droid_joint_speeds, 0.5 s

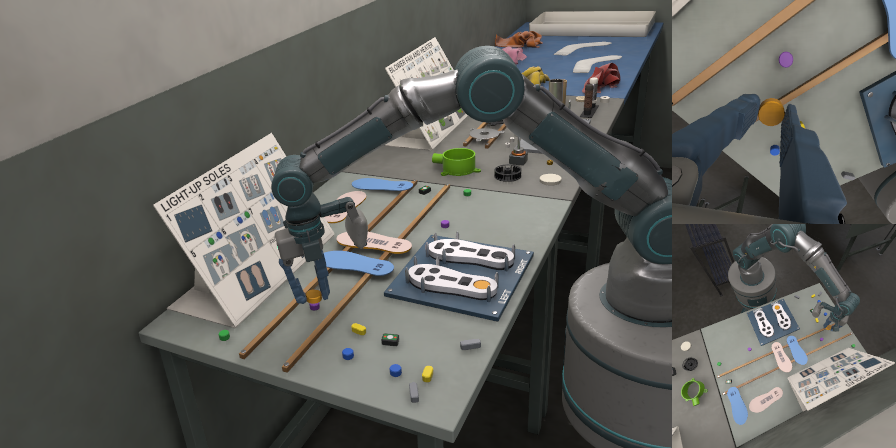R joints -38 42 77 -2 65 -106, 530 385 879, -5 -7 -100, -58 -81 9, 31. Torso joints 79. Base. Camera -283 1122 1594, 63 -62 -46, -73 -67 -10

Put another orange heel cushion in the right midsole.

[0.23, -0.52, 0.91, 0.02, -0.39, 0.21, 0.68, 0.000, 0.000, 0.000, 0.000]
